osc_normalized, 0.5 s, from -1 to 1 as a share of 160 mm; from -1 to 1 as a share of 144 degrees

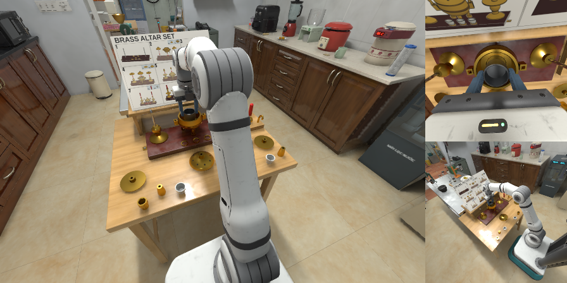R 634 -36 135, 0 0 -100, -4 -100 0, 55. Base. Head -23 43. Camera 0 117 550, 67 -29 -68, -39 -92 0

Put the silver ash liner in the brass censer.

[-0.001, 0.000, -0.103, 0.000, 0.000, 0.000, 0.18, 0.000, 0.000, 0.000, 0.000, 0.000]
